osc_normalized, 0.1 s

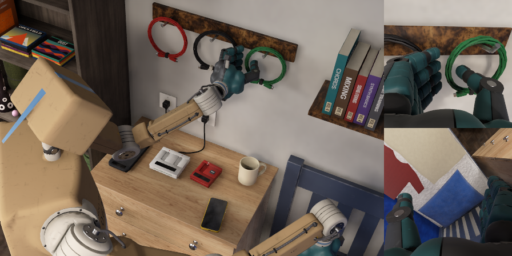R 662 -241 258, 0 0 -100, 0 100 0, 156, tips 0 -96 181, 43 93 184, 14 93 184, -14 93 184, -43 93 184. L 726 472 514, 76 65 0, 65 -76 3, 32, tips 0 31 180, 43 -27 184, 14 -27 184, -14 -27 184, -43 -27 184. Camera 44 -884 1542, 25 70 -67, 95 -31 4

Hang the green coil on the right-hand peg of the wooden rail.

[0.000, 0.000, 0.000, 0.000, 0.000, 0.000, -1.00, 0.000, 0.000, 0.000, 0.000, 0.000, 0.000, 0.000, 0.000, 0.000, 0.000, 0.000, 0.000, 0.000, 0.000, 0.000, 0.000, 0.000, 0.000, 0.000, 0.000, 0.000, 0.61, 0.000, 0.000, 0.000, 0.000, 0.000, 0.000, 0.000, 0.000, 0.000, 0.000, 0.000, 0.000, 0.000, 0.000, 0.000]
